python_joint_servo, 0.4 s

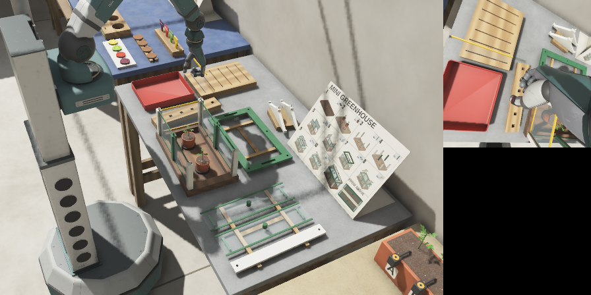R joints -8 38 110 32 37, 486 96 179, -54 28 -79, 69 -38 -61, 8, tips 16 45 123, 22 69 93, 5 68 99. Torso joints 768. Base. Camera -181 -1346 1233, 38 63 -68, 88 -47 5
arm.servo_j([-0.148, 0.667, 1.922, 0.567, 0.641])
arm.gripper.move(0.008)
arm.move_thumb(0.016, 0.045, 0.123)
arm.move_index(0.022, 0.069, 0.093)
arm.move_middle(0.005, 0.068, 0.099)
torso.move(0.768)
base.move(0.000, 0.000, 0.000)

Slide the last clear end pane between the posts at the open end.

arm.servo_j([-0.253, 0.809, 1.653, 0.686, 0.450])
arm.move_thumb(0.016, 0.045, 0.122)
arm.move_middle(0.005, 0.067, 0.099)
base.move(0.000, 0.000, 0.001)
